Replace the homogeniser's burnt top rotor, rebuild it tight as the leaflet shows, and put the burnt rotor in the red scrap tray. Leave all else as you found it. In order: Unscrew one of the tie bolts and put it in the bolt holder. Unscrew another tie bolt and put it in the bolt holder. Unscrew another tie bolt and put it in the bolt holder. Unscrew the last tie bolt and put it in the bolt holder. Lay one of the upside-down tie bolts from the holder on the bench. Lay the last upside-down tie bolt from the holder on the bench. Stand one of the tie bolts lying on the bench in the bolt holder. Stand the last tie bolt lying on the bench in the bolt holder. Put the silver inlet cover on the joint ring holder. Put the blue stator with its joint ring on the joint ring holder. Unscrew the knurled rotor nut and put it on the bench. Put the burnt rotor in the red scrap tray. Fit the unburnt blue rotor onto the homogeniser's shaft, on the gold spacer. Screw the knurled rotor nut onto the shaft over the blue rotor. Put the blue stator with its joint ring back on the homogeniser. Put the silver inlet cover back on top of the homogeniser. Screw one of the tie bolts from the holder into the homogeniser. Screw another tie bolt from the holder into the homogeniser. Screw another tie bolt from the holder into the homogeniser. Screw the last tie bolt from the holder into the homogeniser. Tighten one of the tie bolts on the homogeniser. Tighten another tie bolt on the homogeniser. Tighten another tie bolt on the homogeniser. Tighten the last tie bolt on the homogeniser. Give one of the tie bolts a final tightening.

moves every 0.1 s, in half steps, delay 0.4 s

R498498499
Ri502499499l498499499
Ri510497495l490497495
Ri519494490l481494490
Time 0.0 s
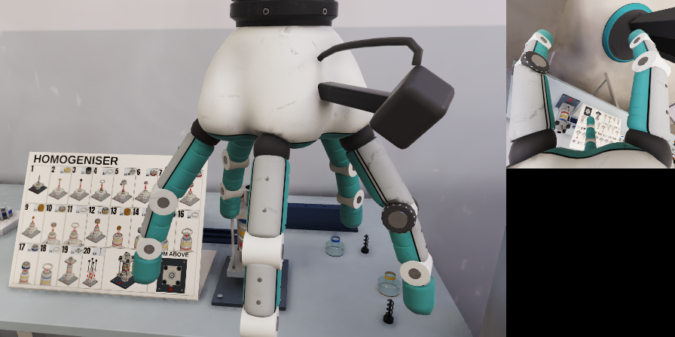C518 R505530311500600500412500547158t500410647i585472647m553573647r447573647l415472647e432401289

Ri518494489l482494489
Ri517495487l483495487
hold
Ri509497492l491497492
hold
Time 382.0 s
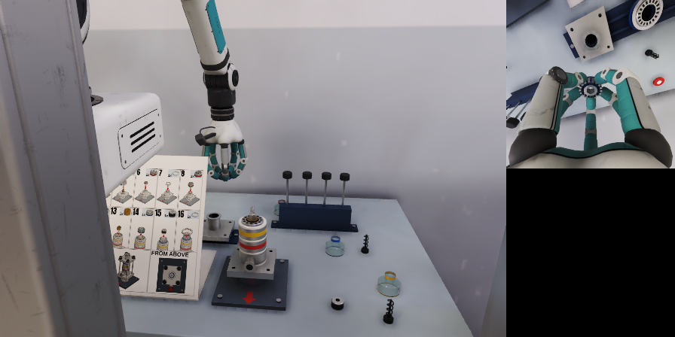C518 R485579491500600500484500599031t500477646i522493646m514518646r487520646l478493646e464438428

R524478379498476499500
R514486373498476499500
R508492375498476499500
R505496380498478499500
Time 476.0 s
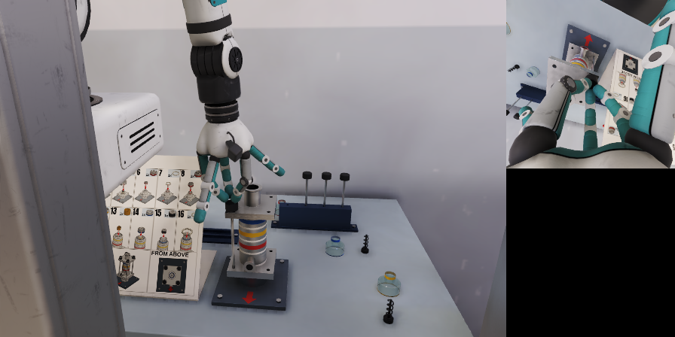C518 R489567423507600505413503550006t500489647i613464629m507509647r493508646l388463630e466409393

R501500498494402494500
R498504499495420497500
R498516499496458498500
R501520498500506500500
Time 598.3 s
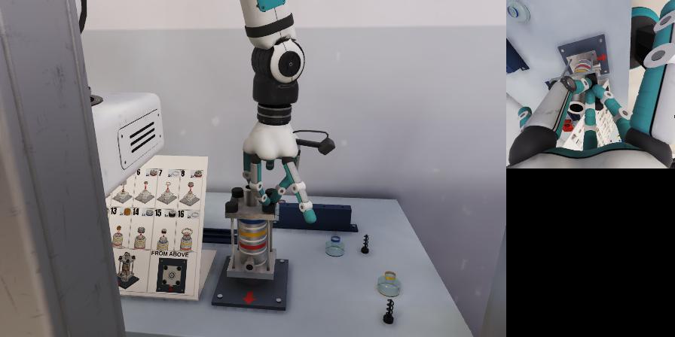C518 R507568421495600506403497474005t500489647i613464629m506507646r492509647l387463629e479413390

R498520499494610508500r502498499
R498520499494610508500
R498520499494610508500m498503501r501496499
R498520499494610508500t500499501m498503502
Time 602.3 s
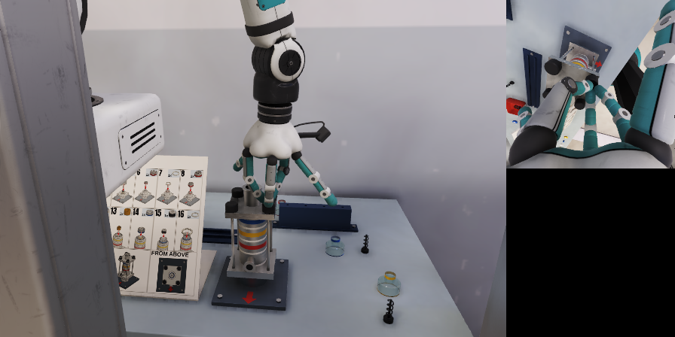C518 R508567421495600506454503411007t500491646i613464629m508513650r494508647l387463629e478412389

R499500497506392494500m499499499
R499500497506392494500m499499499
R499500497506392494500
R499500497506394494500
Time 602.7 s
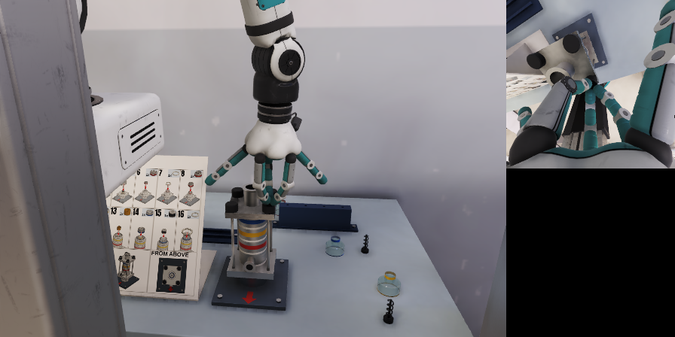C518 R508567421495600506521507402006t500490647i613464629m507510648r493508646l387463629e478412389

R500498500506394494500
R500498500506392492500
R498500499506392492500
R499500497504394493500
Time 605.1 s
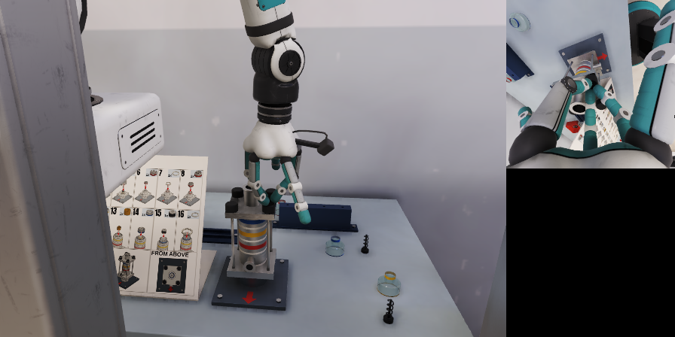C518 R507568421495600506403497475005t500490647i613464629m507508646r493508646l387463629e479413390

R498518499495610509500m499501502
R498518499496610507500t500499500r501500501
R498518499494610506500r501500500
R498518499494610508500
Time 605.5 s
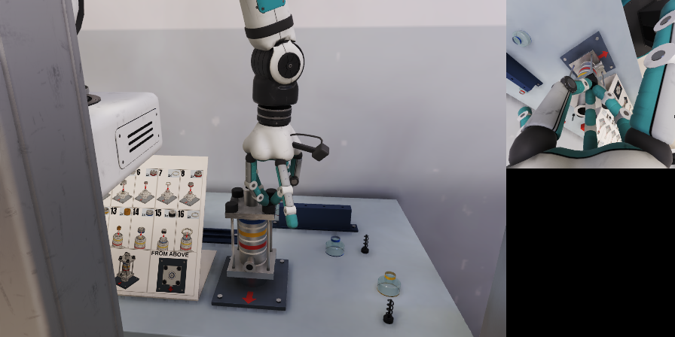C518 R508568421495600506403494523005t500490646i613464629m507508646r493509646l387463629e479413390

R500518500495610509500
R500518500496610507500r501501501
R498518499494610506500m498503501
R498518499494610508500
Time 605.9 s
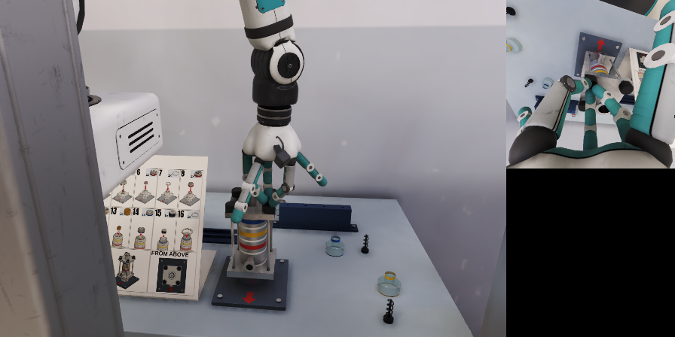C518 R508568421496600506440492580005t500489646i613464629m507507646r493508646l387463629e479413390

R500518500494610508500t500501500m497504501
R498518499494610508500m497505502
R498518499495610509500t500502500r500502502
R498518499495610509500m497506502
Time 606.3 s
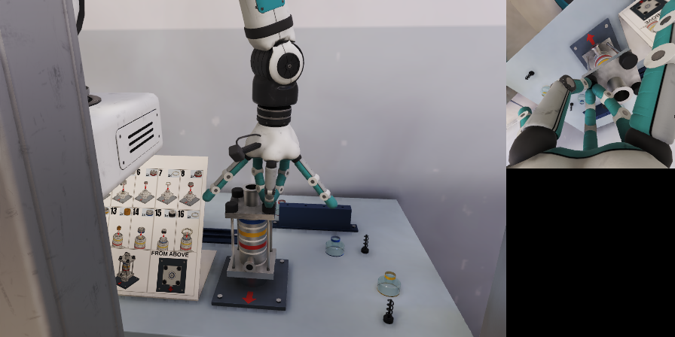C518 R508568421496600507525495597004t500488647i613464629m507506646r494507646l387463629e479413390

R498518499495610509500m497507502r501503503
R498518499495610509500t500503499m497508502r501504503
R498518499495610509500m497509502r501505503
R497518501495610509500t500504498
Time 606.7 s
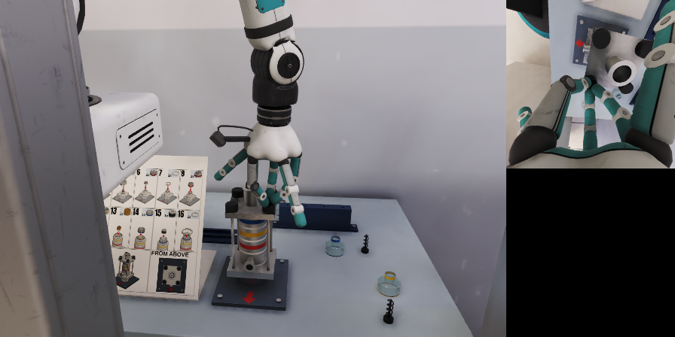C518 R508568421496600507587500550004t500488648i613464629m507505646r494506646l387463629e479413390

R497518501495610509500m496510503r501506503
R497518501494610508500t500504498m496510503r500507503
R499518502494610508500t500504498m496511503
R499518502495610509500r500508504
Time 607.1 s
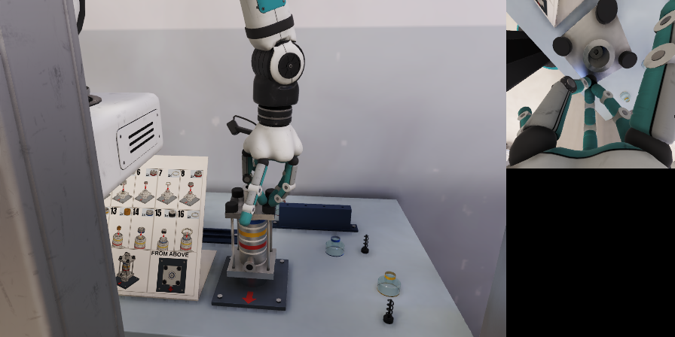C518 R508568420496600506596506473003t500488648i613464629m507506646r494506646l387463629e479413390

R499518502496610507500t500504498m496512503
R498518499495610509500t500500499r500508504
R496518498495610509500t500498501m496512504
R496518500495610509500m496513504r499508504
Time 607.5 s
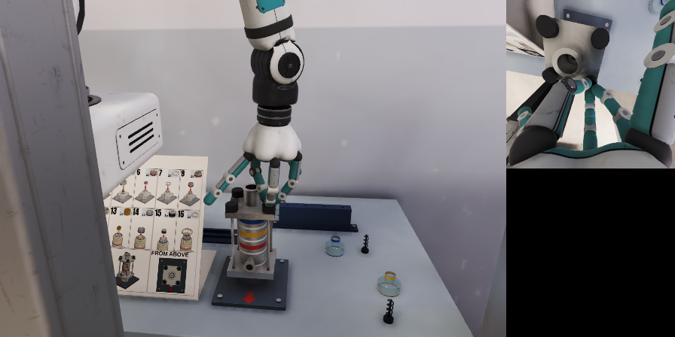C518 R508568420496600506556507418003t500490647i613464629m506506646r494507646l387463629e479413390

R497518501496610507500t500498501r498509504
R497518501496610507500
R496518500496584507500m497513504
R495518502498540504500r498508504
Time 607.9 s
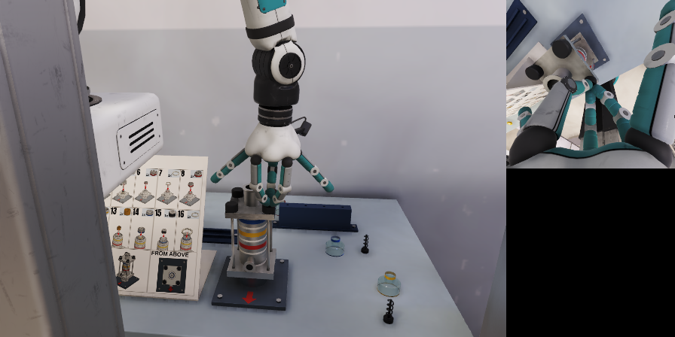C518 R508568420495600506480505402002t500491646i613464629m507507646r495507646l387463629e479413390

Rm498513504r498508504
hold
Rr497508504
Rm498513505
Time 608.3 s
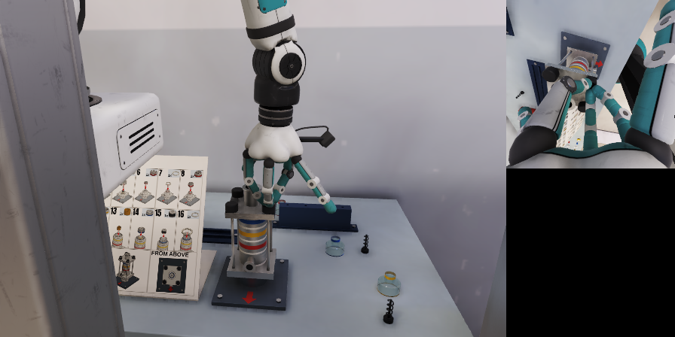C518 R508568420495600506424501435005t500489647i613464629m506508646r494508646l387463629e479413390

R496510500
R496498500m499512505
R495494502503474499500
R496496500504432497500m501503501r500501500
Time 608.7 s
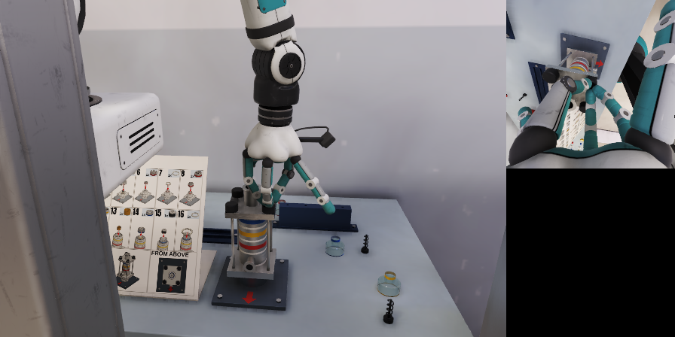C518 R508568420496600506424501435005t500489647i613464629m506509646r494509646l387463629e479413390

R499498497506404494500m503493498r501494497
R501500498506394494500m502490497r501493497
R499500497506392494500m501492497r501495498
R498498499506392494500m499496498r501498499
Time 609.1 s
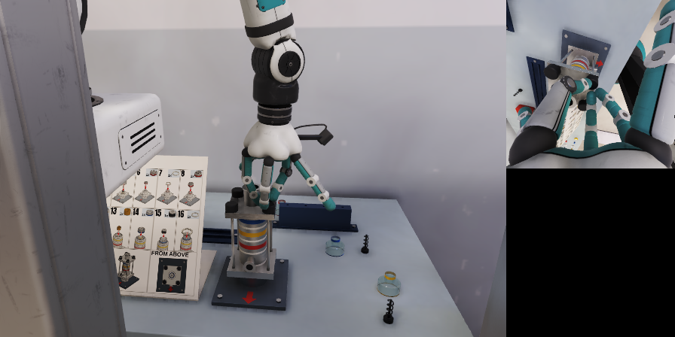C518 R508568421495600506434502425016t500489647i613464629m505519650r491516650l387463629e478413389

R499498497506394492500r501499499
R501500498506394492500
R501500498506392494500r501500500
R500500500506392494500m499500500r502500500
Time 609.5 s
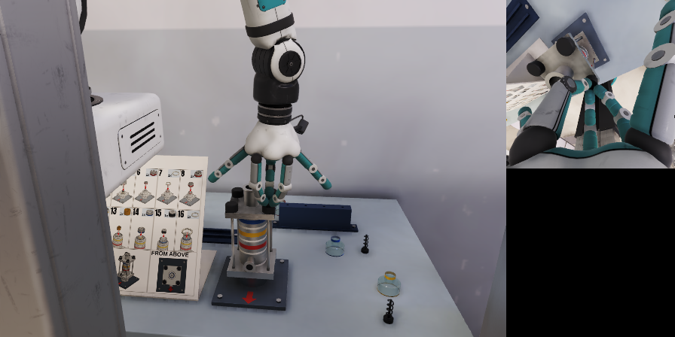C518 R507567421495600506515507401007t500489647i613464629m508509647r492509647l387463629e478412389

R498500499506392494500
R499500497506394494500
R499498497506394494500
R499498497506392492500
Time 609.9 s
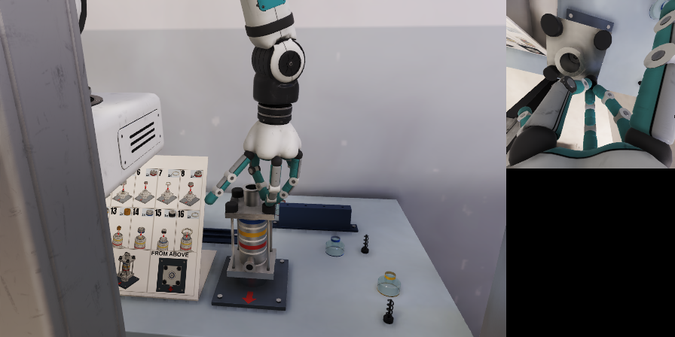C518 R508567421495600506575508435006t500489647i613464629m507509647r492509647l387463629e479412389

R498500499506392492500
R498500499504394493500
R501500498504394493500
R501498498506392494500
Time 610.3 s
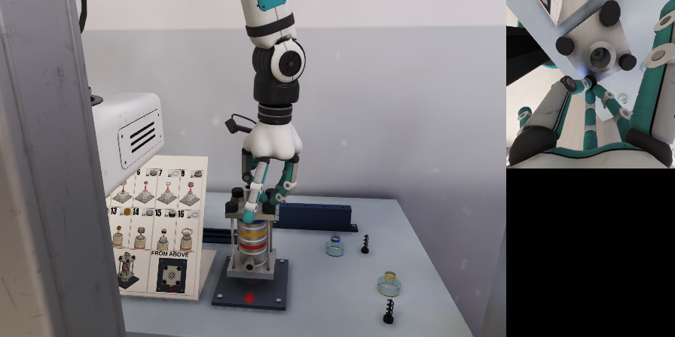C518 R508567421495600507598504518006t500489647i613464629m507509647r493509647l387463629e478412389

R499498497506392494500
R498498499506392494500
R498500499506392492500
R500500500506394492500
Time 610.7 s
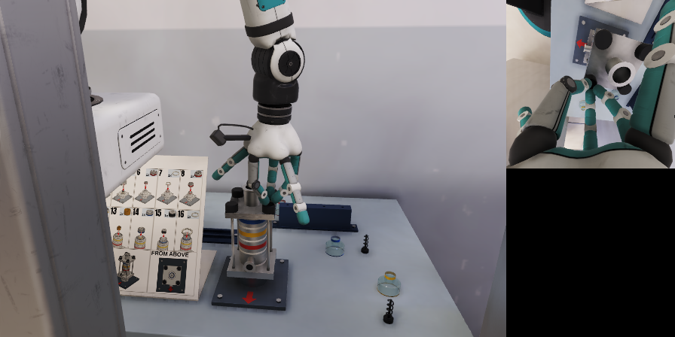C518 R508568421495600506564498576006t500489647i613464629m507509647r493509647l387463629e478412389

R499500497504394493500
R499500497504392493500
R499498497506392494500
R499498497506394494500
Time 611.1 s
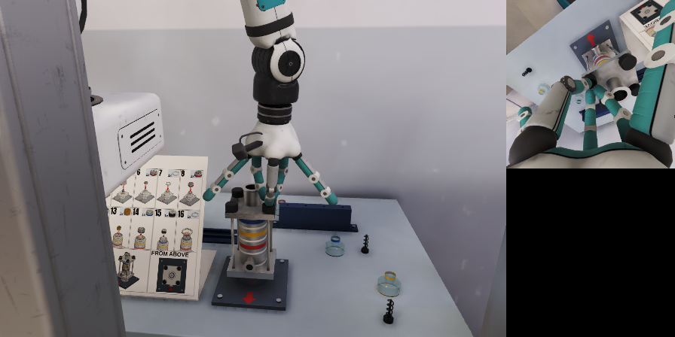C518 R508567421495600507480492598006t500489647i613464629m507509647r493509647l387463629e478412389

R500498500506394492500
R498500499506392492500
R499500497506392494500
R499504497504406493500
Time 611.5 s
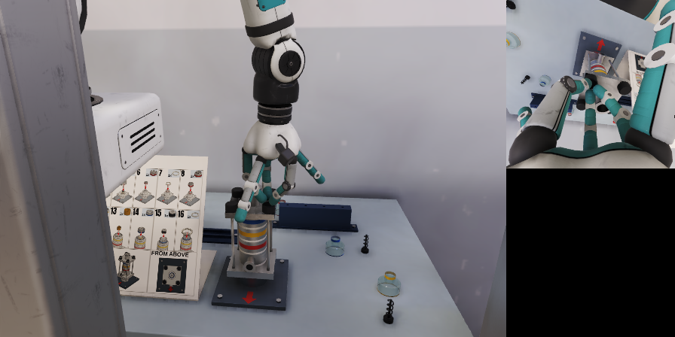C518 R508567421495600506422492562006t500489647i613464629m507509647r493509647l387463629e478412389

R501514498502446496500
R498520499500496500500
R502520501498550504500
R502520501497590505500m499500501
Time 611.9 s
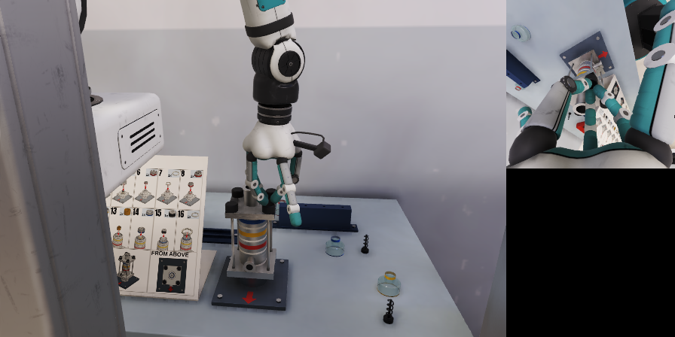C518 R508568421495600506401496488006t500489647i613464629m507509647r493509647l387463629e479412389

R502518501494608506500t500501500
R500518500494610506500
R500518500496610507500
R500518500496610507500m498501501r500499500
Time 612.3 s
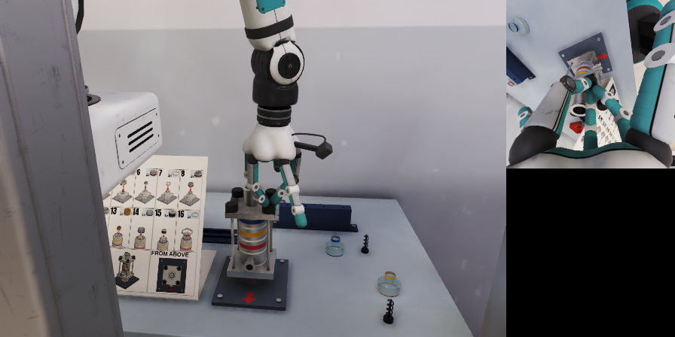C518 R507568420495600506400495497006t500489647i613464629m507508646r494509647l387463629e479413390

R500518500494610508500
R500518500494610508500r500498500
R500518500494610508500
R500518500494610508500m497502500
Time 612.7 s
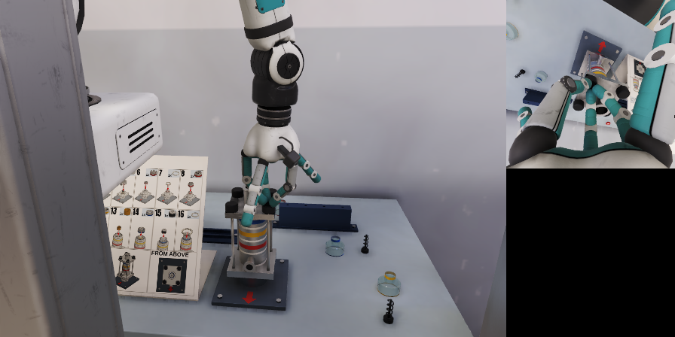C518 R507568420496600507428492569006t500489647i613464629m507508646r494510647l387463629e479413390

R500518500495610509500r499498500
R500518500495610509500m496503500r499498500
R500518500494612508500m498502500
R498518499494610508500t500502499r498498501
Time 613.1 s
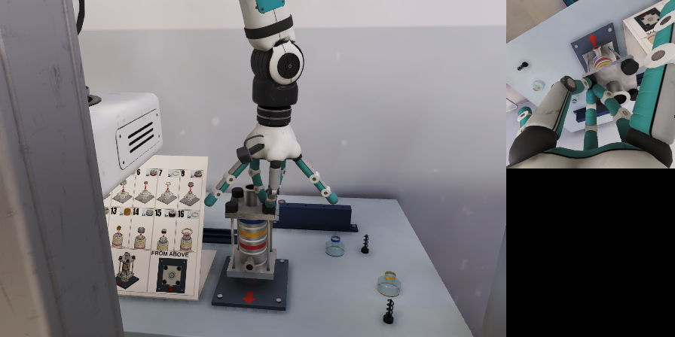C518 R508568421495600506509494599005t500489647i613464629m508507647r495509646l387463629e479413390

R498518499494610508500
R498518499495610509500
R496518498495610509500
R496518498495610509500t500504498r498500502
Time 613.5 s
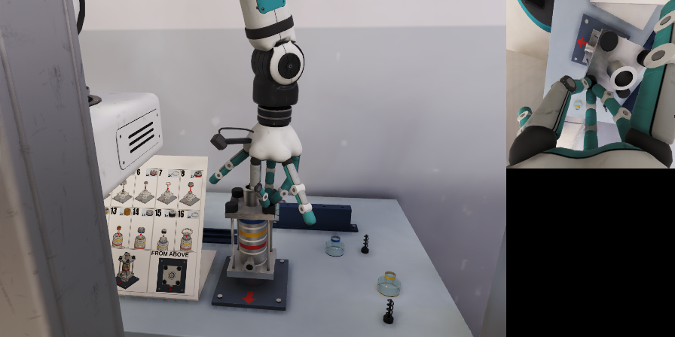C518 R508568421496600506578499563005t500488647i613464629m507507646r495508646l387463629e479413390

R496518500494610508500t500505498
R496518500494610508500t500506497m498504501
R496516500496610507500m498505502r497501503
R497516501496610507500t500506497m498506502r497502503
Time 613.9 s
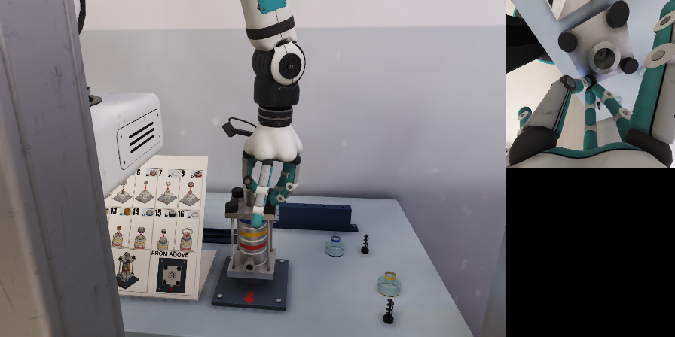C518 R508569421495600506600505498005t500487648i613464629m507506646r494507645l387463629e479413390

R496518503495610509500t500506497
R496518503495610509500t500506497m498507502r496503503
R499518502495610509500t500506497r495502503
R496516503495610509500t500499501m497508503r494503504
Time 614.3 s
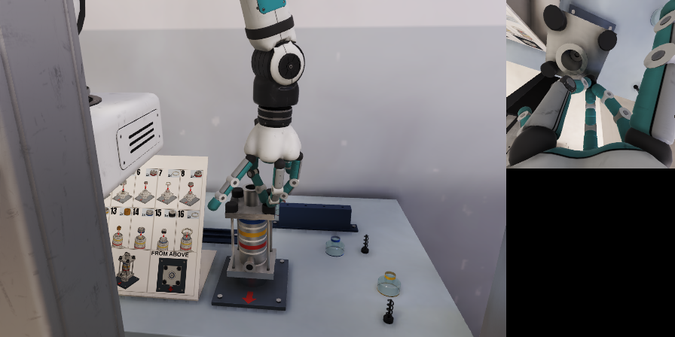C518 R508569420496600506561508421004t500488647i613464629m508506645r495507646l387463629e479413390

R496516503495610509500t500497501m497509503r494504504
R496516503496610507500t500497501r493504504
R496516503494608506500m497510504r493504504
R498516504497576505500t500497501m497510504r493504504
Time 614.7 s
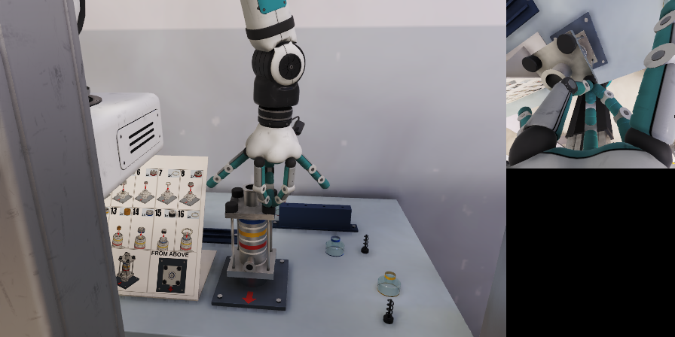C518 R508569420495600506486505401001t500492645i613464629m508506645r496507645l387463629e479413390

Rt500497502m497510504r493505504
R498516504500508500500t500497502m497511504r492505504
R497516505t500497502
Rm498511504
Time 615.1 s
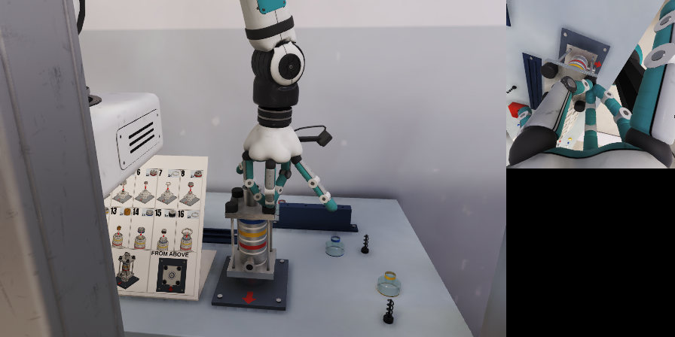C518 R508569420495600506428501431002t500492645i613464629m507506645r495507646l387463629e479413390

R497516505502502501500t500496502r493505504
R497508505m499511504
R497496505502498501500t500496502
R496494503501468498500t500499501r496504504
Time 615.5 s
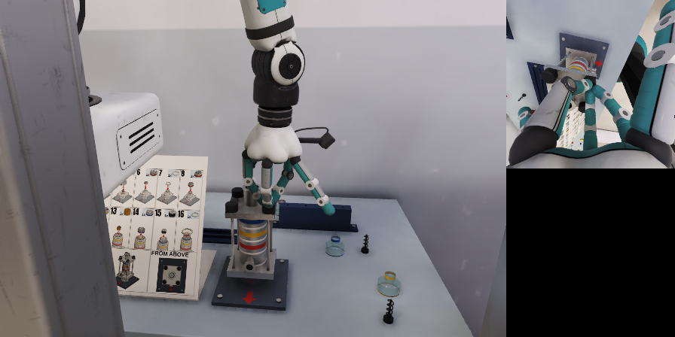C518 R508569420496600506424500435003t500491646i613464629m506507646r493508646l387463629e479413390

R497496501505428496500t500501499m502496499r499502501
R499498497506402494500t500502499m503492498r504498498
R499498497506394494500m502492497r505496496
R501498498506394494500
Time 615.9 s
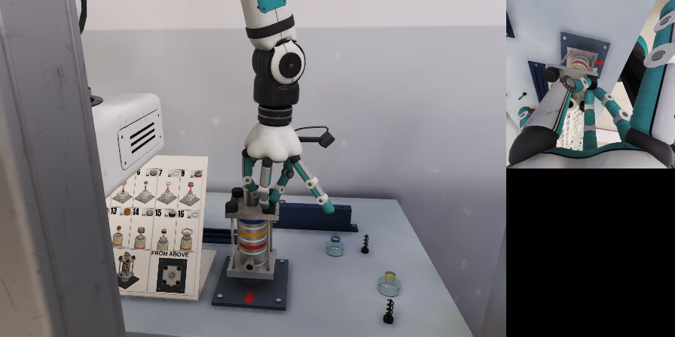C518 R508568421495600506430501429016t500487648i613464629m505517649r488512650l387463629e479413390

R501500498506394492500r502498499
R499500497506392492500
R498500499506392494500m499500500r502500500
R498500499506392494500
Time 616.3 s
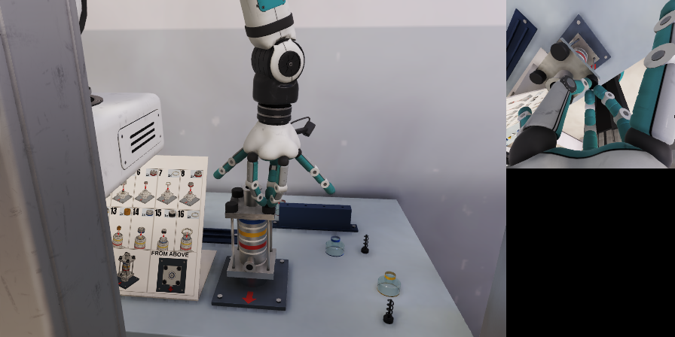C518 R507568421495600506488505401008t500489647i613464629m507510647r491509647l387463629e478413390

R501500498506394494500
R501498498506394494500
R499498497506392494500
R498500499506392494500
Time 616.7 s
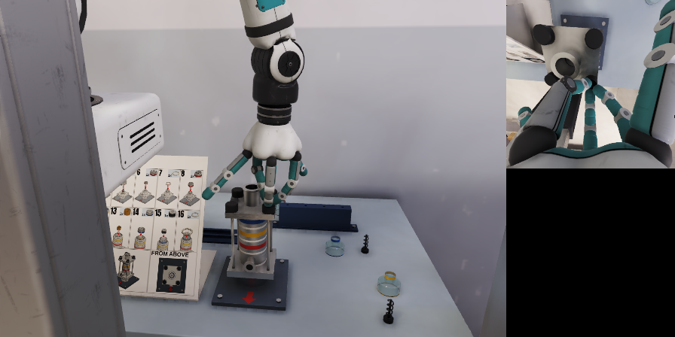C518 R508568421495600506562508422006t500489647i613464629m507509647r493509647l387463629e478412390

R498500499506394494500
R501500498506394492500
R501498498506392492500
R499498497504392493500
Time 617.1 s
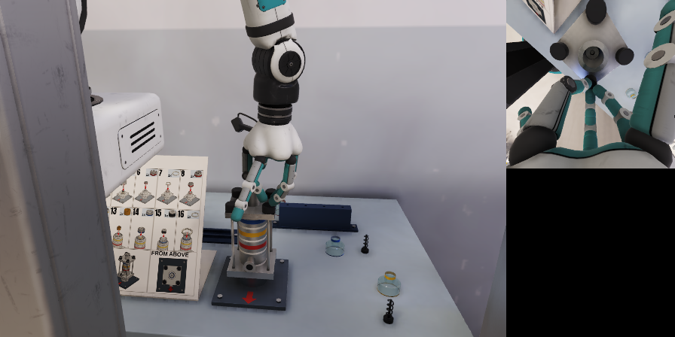C518 R508568421495600506600505500006t500489647i613464629m507509647r493509647l387463629e479413389

R498500499504392493500
R498500499506394494500
R499500497506394494500
R499498497506392492500
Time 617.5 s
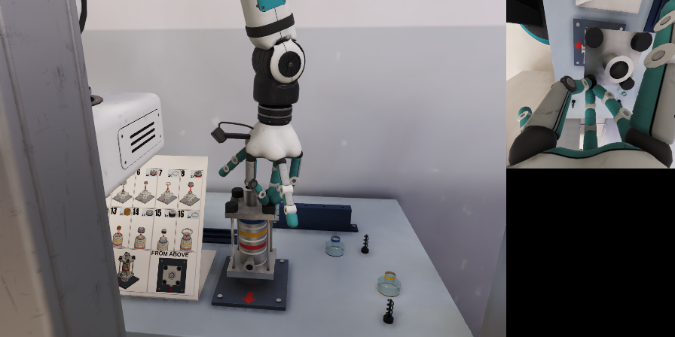C518 R508568421495600506570499571006t500489647i613464629m507509647r493509647l387463629e479412389

R499498497506392492500
R500498500506392494500
R500500500504394493500
R498500499504394493500
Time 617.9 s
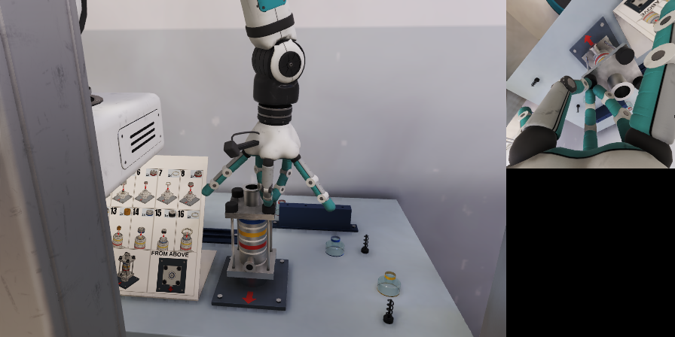C518 R508568421495600506498493600006t500489647i613464629m507509647r493509647l387463629e479413389

R499500497506392494500
R499498497506392494500
R499498497506394492500
R498498499506394492500
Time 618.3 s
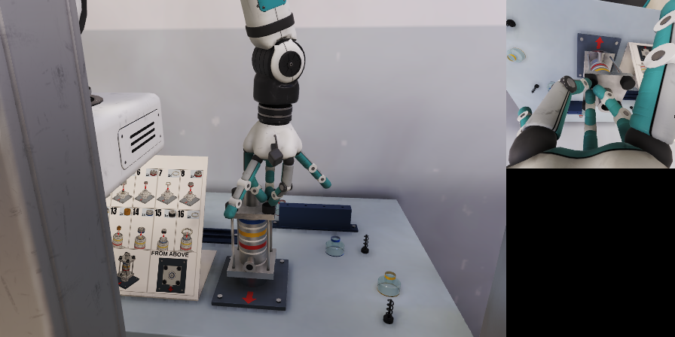C518 R508568421495600506427492568006t500489647i613464629m507509647r493509647l387463629e479413390

R499504497506408494500
R501516498502448496500
R501522498500502500500
R500518500498556504500
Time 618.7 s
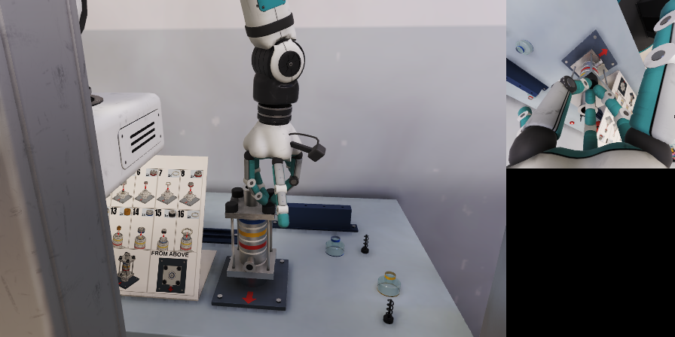C518 R508568421495600506400495506006t500489647i613464629m507509647r493509647l387463629e479412390

R500518500494594506500m499501501
R500518500494608506500t500501500
R500518500494610506500
R500518500496610507500m498501501
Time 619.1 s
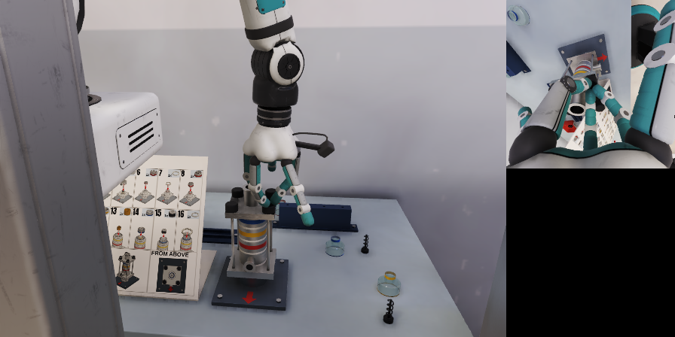C518 R507569421495600507401496490006t500489647i613464629m507508646r494509647l387463629e480413390

R500518500495610509500r500499500
R500518500494610508500
R500518500494610508500m497501501r500498500
R500518500494610508500
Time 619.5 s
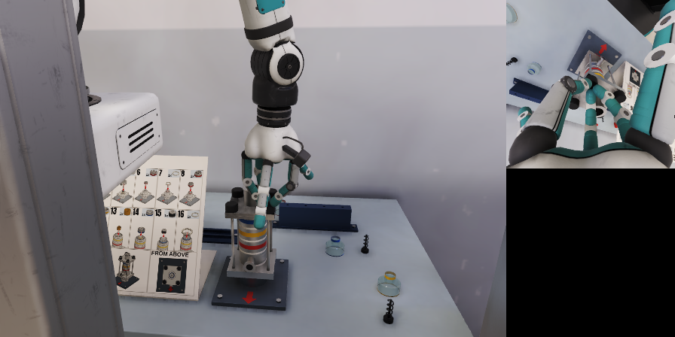C518 R508569421496600507423492563006t500490647i613464629m507508646r494509647l387463629e479413390

R500518500495610509500
R500518500494610508500
R498518499494610508500t500501499m496503500
R498518499494610508500
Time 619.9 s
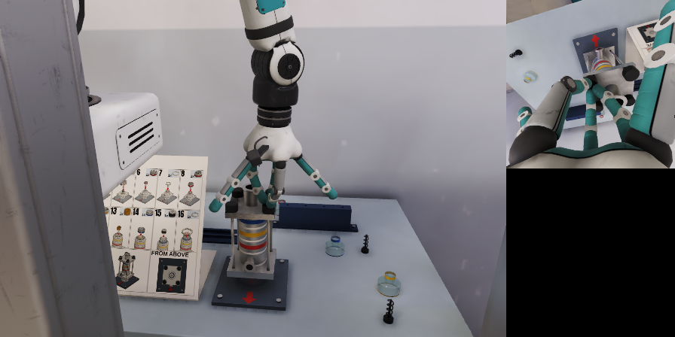C518 R508569421495600506492493599005t500489647i613464629m507507647r494509646l387463629e479413390

R499518497494610508500t500502499m496504501
R499518497495610509500t500503499m496505501
R496518498495610509500m496506501
R496518498495610509500t500504498m496507501r500501502
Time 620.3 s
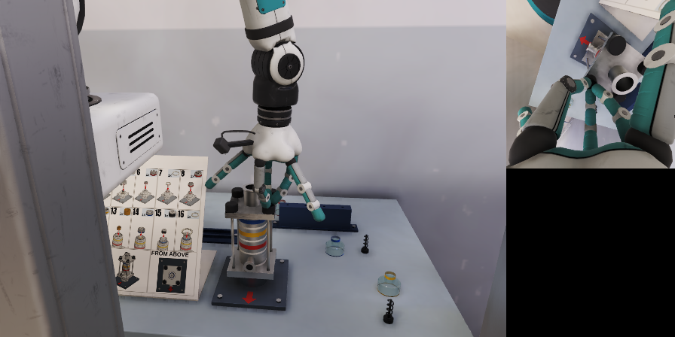C518 R508569421496600506565498576005t500488647i613464629m507506646r494507646l387463629e479413390

R496518498494610508500t500505498r500502502
R496518498494610508500t500505497m497508501
R496518500495610509500t500506497m497509502r500503502
R497516501495610509500t500506497m496509502r500504503
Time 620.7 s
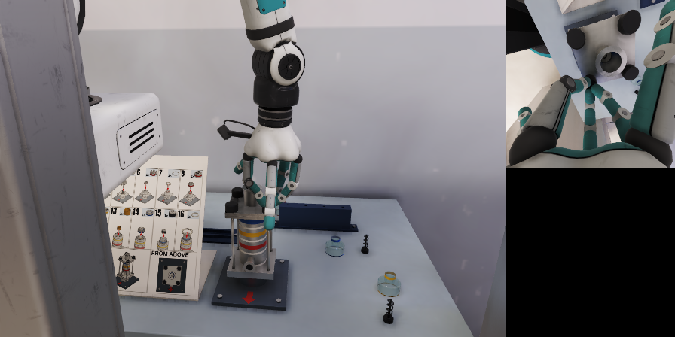C518 R508569421496600507600504506004t500487648i613464629m506505646r493506645l387463629e480413390

R497516501495610509500
R499516502495610509500t500505497m496509503r498504503
R497518501495610509500t500501500
R496516500494610508500t500498501m496510503
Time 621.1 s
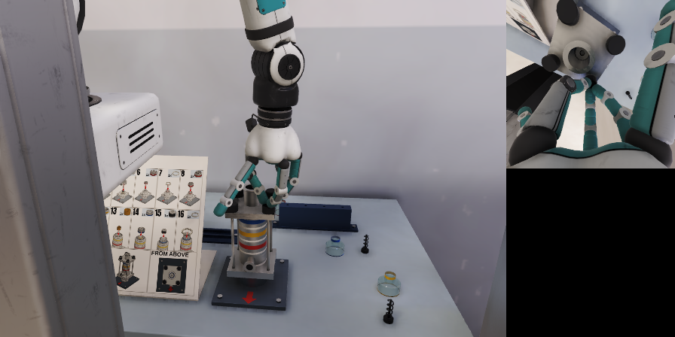C518 R508569420496600506580507441004t500488647i613464629m507506645r495507645l387463629e480413390

R496516500494610508500t500497502r497505504
R496516500496610507500m497511504
R495516502496610507500r496506504
R496516503496606507500t500498501m497511504
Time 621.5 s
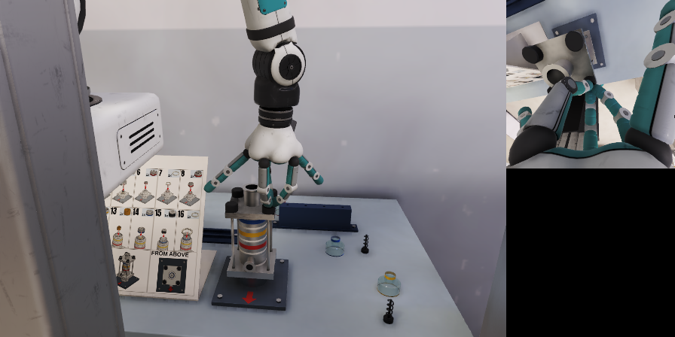C518 R508569420496600506504506400001t500492646i613464629m507506645r495507645l387463629e480413390

R496518503497570505500t500497501m497511504r495506504
R496518503498530504500m497511504
Rm498511504r495506504
Rt500497501
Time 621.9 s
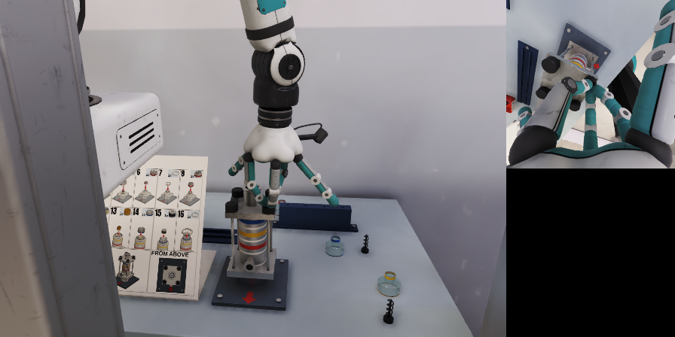C518 R508569420496600506439502421002t500491646i613464629m507507646r495508646l387463629e480413390

R496514503502500501500t500496502m499512504r495506504
R496498503499490497500
R495476504497476494500t500500501m499511504r495506504
R494450506495452493500t500502499m502498500
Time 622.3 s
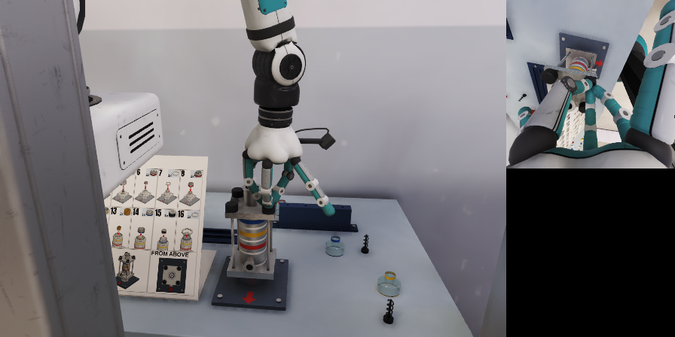C518 R508569420495600506423500436003t500491646i613464629m506508646r494508646l387463629e480413390

R493436505493426492500m503491498r501498499
R490448506497406494500r503496497
R488466509499392497500m500495498r503496497
R491480513498386499500
